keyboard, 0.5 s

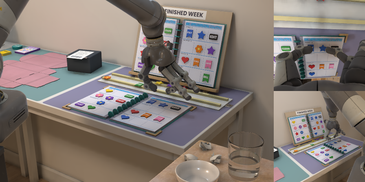R 76 538 1371, 13 99 5, 80 -7 -60, 39, tips 0 -33 158, 30 124 157, 0 30 160, -30 125 157. Base. Camera 589, -1 36 93, 100 2 0

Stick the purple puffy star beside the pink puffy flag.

> d33 f1 w110 i6 l2 x1 thumb 0 1 0
